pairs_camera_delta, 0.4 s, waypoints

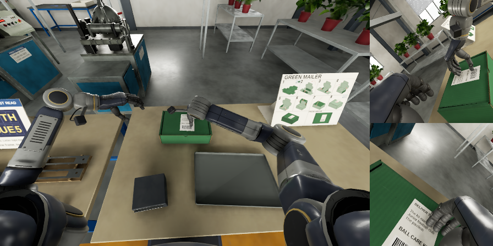R 32 -13 664, 0 62 78, -1 -78 62, 40, tips 15 19 125, 22 75 126, 4 74 126, -13 75 122, -27 77 109. L -230 -46 556, 37 42 83, -78 62 4, 73, tips 15 -3 125, 21 -90 125, 4 -91 125, -13 -91 122, -27 -89 109. Base. Head 0 50. Camera 1380, 0 -64 -77

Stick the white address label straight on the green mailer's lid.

R: position x=+6 y=-14 z=-17 rotation rx=-0.6 ry=-0.2 rz=-0.5 grip=+10 thumb thumb_x=+0 thumb_y=-3 thumb_z=+0 index index_x=-1 index_y=+5 index_z=+0 middle middle_x=+0 middle_y=+7 middle_z=+0 ring ring_x=+0 ring_y=+4 ring_z=+0 little little_x=+0 little_y=+4 little_z=+0 | L: position x=+0 y=+0 z=+1 grip=-1 thumb thumb_x=+0 thumb_y=+0 thumb_z=+0 index index_x=+0 index_y=+0 index_z=+0 middle middle_x=+0 middle_y=+1 middle_z=+0 ring ring_x=+0 ring_y=+1 ring_z=+0 little little_x=-1 little_y=-3 little_z=-1 | base forward=+0 left=+0 turn_left=+0.0
